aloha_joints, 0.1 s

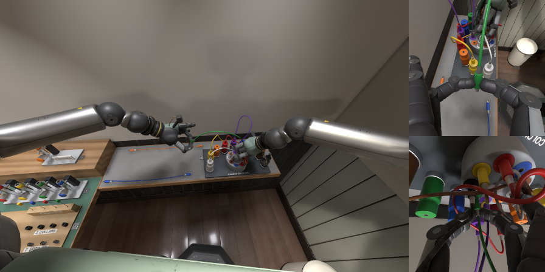R joints 87 50 -102 110 -46 -18 18, 595 -149 950, 44 31 -84, -56 83 2, 1, tips 0 -9 144, 23 59 147, 0 10 147, -23 41 147. L joints 85 62 -93 117 -36 12 159, 527 91 1055, 21 -75 -63, -97 -22 -6, 4, tips 0 12 128, 23 -89 140, 0 -9 130, -23 -89 140. Torso joints 785. Base. Camera 134 7 1513, 69 6 -72, 8 -100 0
[1.483, 1.082, -1.616, 2.038, -0.632, 0.206, 2.770, 0.03, 0.000, 0.012, 0.128, 0.023, -0.089, 0.140, 0.000, -0.009, 0.130, -0.023, -0.089, 0.140, 1.510, 0.877, -1.775, 1.913, -0.798, -0.316, 0.309, 0.01, 0.000, -0.009, 0.144, 0.023, 0.059, 0.147, 0.000, 0.010, 0.147, -0.023, 0.041, 0.147, 0.785, 0.000, 0.000, 0.000]

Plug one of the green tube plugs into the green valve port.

[1.484, 1.080, -1.616, 2.035, -0.633, 0.208, 2.771, 0.00, 0.000, -0.003, 0.117, 0.023, -0.089, 0.140, 0.000, 0.018, 0.109, -0.023, -0.089, 0.140, 1.496, 0.868, -1.784, 1.903, -0.787, -0.336, 0.297, 0.00, 0.000, -0.001, 0.140, 0.023, 0.057, 0.147, 0.000, -0.004, 0.141, -0.023, 0.041, 0.147, 0.785, 0.000, 0.000, 0.000]
